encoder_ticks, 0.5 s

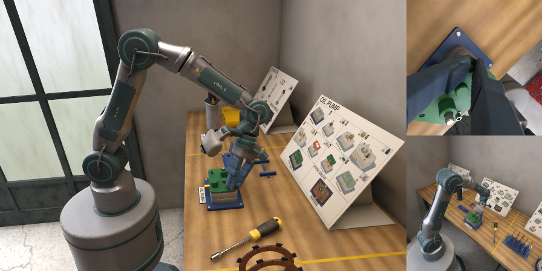R joints 16 22 106 -15 72 -120, 424 -173 72, -38 -15 -91, -85 -34 41, 8. Torso joints 32. Base. Camera 236 -830 569, 15 90 -42, 98 -20 -7
2225,2296,3258,1878,2866,684,8,32,0,0,2048

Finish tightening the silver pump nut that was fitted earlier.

2256,2321,3239,1940,2881,803,5,31,0,0,2048
